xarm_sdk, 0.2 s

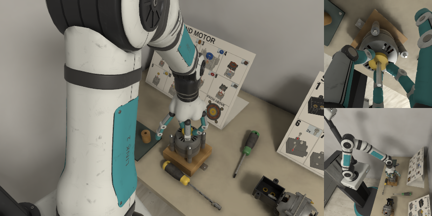R 431 222 148, 0 0 -100, -9 -100 0, 30, tips 0 -22 147, 90 -29 145, 13 20 146, -13 19 147, -90 -29 145. Base. Camera 70 -178 817, 39 57 -73, 79 -61 -6
arm.set_servo_cartesian([431.0, 222.1, 147.9, -180.0, -0.1, -5.0])
arm.set_gripper_position(160)
arm.move_thumb(0.0, -22.0, 146.9)
arm.move_index(89.6, -28.6, 145.0)
arm.move_middle(13.3, 19.7, 146.1)
arm.move_ring(-13.3, 18.7, 146.5)
arm.move_little(-89.6, -29.2, 144.6)
base.move(0.0, 0.0, 0.0)

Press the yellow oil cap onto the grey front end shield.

arm.set_servo_cartesian([430.8, 222.1, 148.2, -180.0, -0.1, -5.0])
arm.set_gripper_position(150)
arm.move_thumb(0.0, -23.0, 146.9)
arm.move_index(89.5, -28.5, 145.1)
arm.move_middle(13.3, 18.7, 146.1)
arm.move_ring(-13.3, 17.7, 146.5)
arm.move_little(-89.4, -29.1, 144.7)
